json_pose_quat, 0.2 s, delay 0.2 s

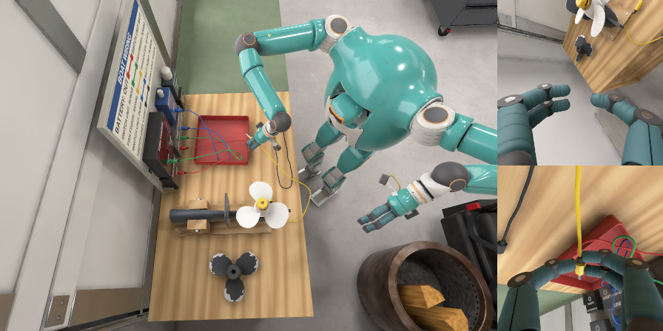R 463 -142 82, 22 -36 -91, 96 26 13, 7, tips 0 -14 129, 12 9 130, -12 12 131. L 437 346 331, 78 -10 -62, -63 -7 -78, 26, tips 0 23 129, 12 -21 130, -12 -21 131. Base. Camera 766 306 1063, -21 -34 -92, -84 55 -1
{"right": {"position": [0.463, -0.142, 0.082], "rotation": [0.201, 0.603, 0.769, -0.074], "gripper": 0.007, "thumb": [0.000, -0.014, 0.129], "index": [0.012, 0.009, 0.130], "middle": [-0.012, 0.012, 0.131]}, "left": {"position": [0.437, 0.346, 0.331], "rotation": [0.263, -0.643, 0.630, -0.347], "gripper": 0.026, "thumb": [0.000, 0.023, 0.129], "index": [0.012, -0.021, 0.130], "middle": [-0.012, -0.021, 0.131]}, "base": [0.000, 0.000, 0.000]}

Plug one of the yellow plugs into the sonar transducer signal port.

{"right": {"position": [0.475, -0.251, 0.085], "rotation": [0.251, 0.451, 0.856, -0.042], "gripper": 0.000, "thumb": [0.000, 0.003, 0.118], "index": [0.012, -0.005, 0.122], "middle": [-0.012, -0.005, 0.121]}, "left": {"position": [0.437, 0.345, 0.331], "rotation": [0.264, -0.643, 0.630, -0.346]}}
